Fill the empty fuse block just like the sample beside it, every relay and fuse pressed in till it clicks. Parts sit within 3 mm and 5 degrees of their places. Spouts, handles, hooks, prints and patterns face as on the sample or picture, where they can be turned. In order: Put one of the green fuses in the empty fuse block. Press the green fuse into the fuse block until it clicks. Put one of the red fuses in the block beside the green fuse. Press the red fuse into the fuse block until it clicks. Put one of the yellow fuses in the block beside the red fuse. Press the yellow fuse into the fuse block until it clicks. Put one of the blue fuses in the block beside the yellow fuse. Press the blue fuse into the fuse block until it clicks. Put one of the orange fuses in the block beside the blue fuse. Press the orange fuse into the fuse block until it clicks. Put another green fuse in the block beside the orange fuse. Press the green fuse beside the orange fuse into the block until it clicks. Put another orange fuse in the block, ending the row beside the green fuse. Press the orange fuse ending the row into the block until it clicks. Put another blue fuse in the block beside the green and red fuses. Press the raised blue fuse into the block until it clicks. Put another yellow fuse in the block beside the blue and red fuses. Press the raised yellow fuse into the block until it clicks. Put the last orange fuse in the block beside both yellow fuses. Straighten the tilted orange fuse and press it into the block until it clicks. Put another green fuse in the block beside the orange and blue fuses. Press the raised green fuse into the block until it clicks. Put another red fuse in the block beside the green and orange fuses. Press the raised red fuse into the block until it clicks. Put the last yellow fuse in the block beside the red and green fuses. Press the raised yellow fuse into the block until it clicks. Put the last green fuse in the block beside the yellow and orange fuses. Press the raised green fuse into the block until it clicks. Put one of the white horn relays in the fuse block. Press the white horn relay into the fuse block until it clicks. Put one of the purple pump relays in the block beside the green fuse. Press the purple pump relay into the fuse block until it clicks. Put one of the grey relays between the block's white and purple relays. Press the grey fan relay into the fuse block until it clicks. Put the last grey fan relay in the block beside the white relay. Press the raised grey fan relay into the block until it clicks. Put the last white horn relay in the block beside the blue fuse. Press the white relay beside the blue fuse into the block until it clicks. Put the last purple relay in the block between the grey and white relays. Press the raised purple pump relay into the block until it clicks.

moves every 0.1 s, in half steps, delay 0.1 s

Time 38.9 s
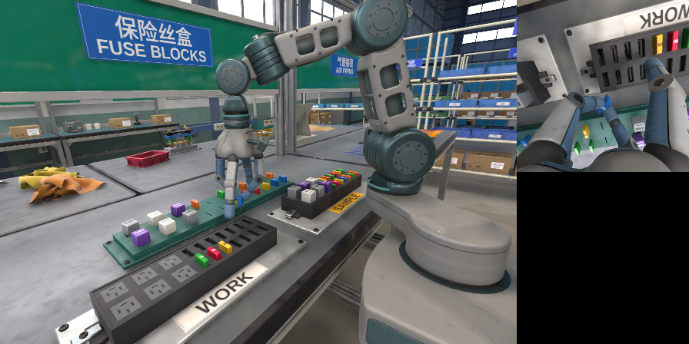C517 R486556381500600501400500501004t500490657i598500655m500513657r402500655e554469382

R494504394500404500500
R496510405500412500500
R497518433498432499500
R498520465498456499500
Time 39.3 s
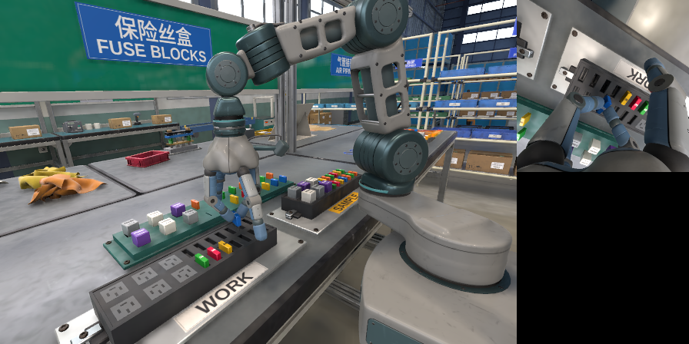C517 R485556361500600501418500443004t500490657i598500655m500513657r402500655e551469378

R500514489498480499500
hold
R500500500
hold
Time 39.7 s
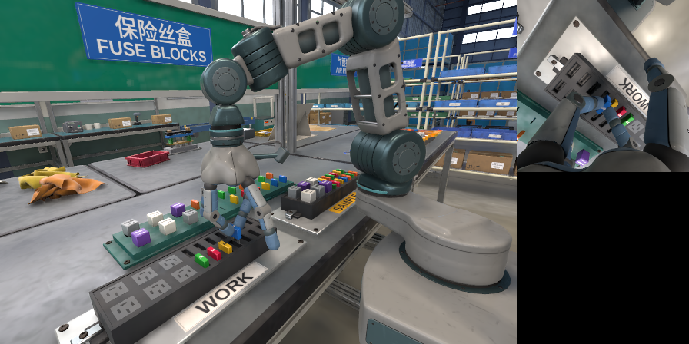C517 R484559357500600500431500428004t500490657i598500655m500513657r402500655e549470376

hold
R500514500499500502500
R499528502
R501532503499500502500
R502526501
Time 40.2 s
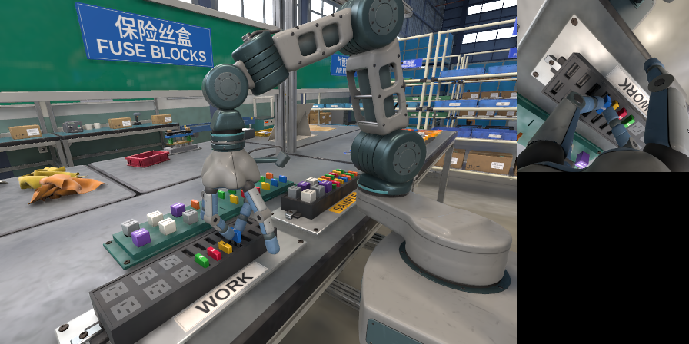C517 R484563357500600499431499428004t500490657i598500655m500513657r402500655e548470376

R502516501
R500510500t500508496i499500501m500485492r501500501
hold
hold
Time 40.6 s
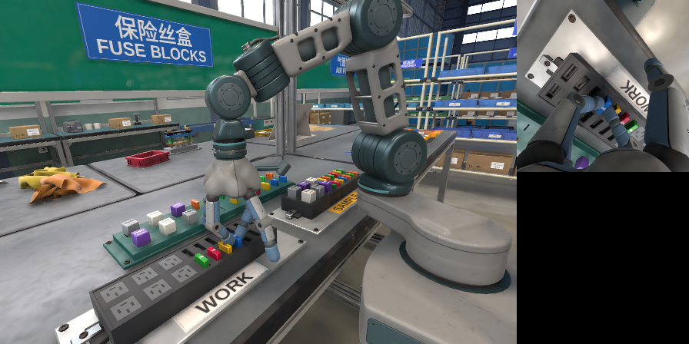C517 R484565357499600499431498428004t500490657i597500656m500513656r403500656e548470376

R500504500t500504498m500493496
R500502500t500501500i501500499m500501500r499500499
R498500499t500498500m500502500
R498496499t500496500m500504500
R500486500t500491500i508500496m500508501r492500496
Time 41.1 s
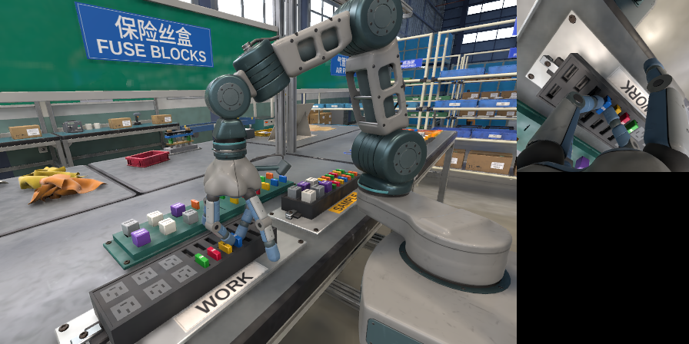C517 R484565357499600499431499428007t500488657i598500655m500514656r402500655e548470376

R503478503t500490500i514500492m500510501r486500492
R514478514501500498500t500494500i515500491r485500491
R523484523i514500491m500502500r486500491
R517494519i511500492r489500492
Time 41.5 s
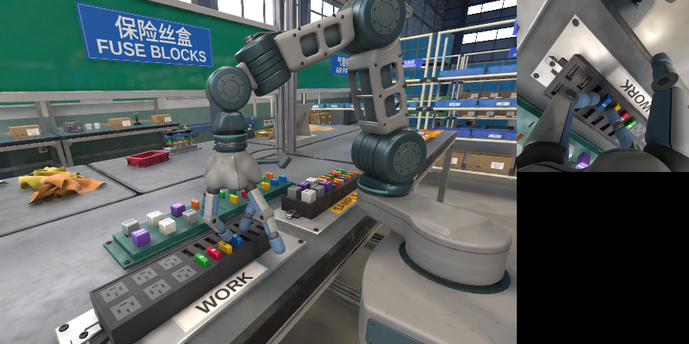C517 R486561359499600499431499428026t500478657i612500648m500523657r388500648e552469377

R506504506i509500492r490500492
R500516500503500499500i506500495
R500522500m500499501
R504526501i502500498
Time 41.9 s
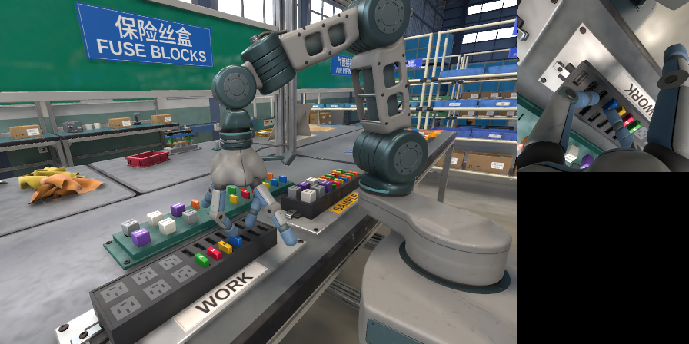C517 R487562360499600500431499428023t500478657i622500640m500521656r378500640e552469378

R503532503r499500499e492510499
Rm500503503
Rm500506505
R504520506m500508505
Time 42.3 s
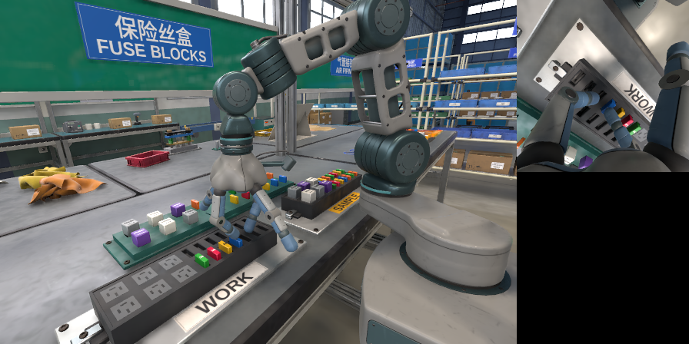C517 R487564360498600499431498427019t500478657i624500638m500516654r376500638e552470378

Rm500509506
Rm500510506
R504508506m500512507
R504488508m500513507
R491470520m500512507
R471456540m500507503
